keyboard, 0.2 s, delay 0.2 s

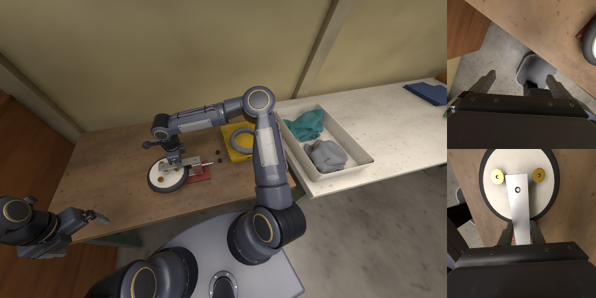R -200 579 353, 0 100 0, -25 0 97, 35. L -418 516 57, 0 100 0, 73 0 68, 110. Base. Camera 1507, 0 80 59, 100 0 0

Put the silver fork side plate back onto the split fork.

R> f7 x35
